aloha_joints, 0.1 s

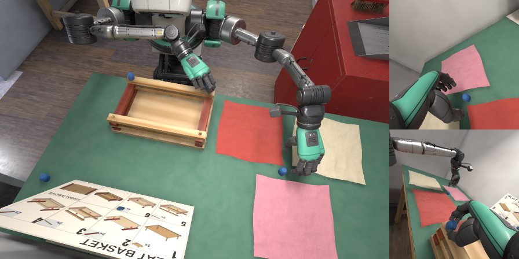R joints 142 15 -89 110 65 -54 77, 496 200 907, 16 35 -92, 74 57 35, 19, tips 15 30 124, 24 65 125, 6 64 124, -10 40 64, -21 40 58. L joints 134 48 -89 43 82 -72 10, 753 487 895, 0 0 -100, -97 -26 0, 60, tips 15 -9 124, 21 -84 126, 4 -84 125, -13 -85 122, -28 -87 109. Torso joints 42. Base. Camera 1012 198 1511, -48 -4 -88, -10 99 1
[2.344, 0.832, -1.560, 0.747, 1.423, -1.259, 0.171, 0.62, 0.015, -0.009, 0.124, 0.021, -0.084, 0.126, 0.004, -0.084, 0.125, -0.013, -0.085, 0.122, -0.028, -0.087, 0.109, 2.470, 0.263, -1.558, 1.914, 1.138, -0.941, 1.336, 0.20, 0.015, 0.030, 0.124, 0.024, 0.065, 0.125, 0.006, 0.064, 0.124, -0.010, 0.040, 0.064, -0.021, 0.040, 0.058, 0.042, 0.000, 0.000, 0.000]

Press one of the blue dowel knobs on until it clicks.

[2.344, 0.832, -1.560, 0.748, 1.423, -1.259, 0.171, 0.62, 0.015, -0.009, 0.124, 0.021, -0.083, 0.126, 0.004, -0.084, 0.125, -0.013, -0.085, 0.122, -0.028, -0.087, 0.109, 2.471, 0.263, -1.558, 1.914, 1.138, -0.941, 1.336, 0.03, 0.016, 0.044, 0.120, 0.023, 0.055, 0.122, 0.005, 0.057, 0.122, -0.010, 0.040, 0.061, -0.021, 0.040, 0.056, 0.042, 0.000, 0.000, 0.000]
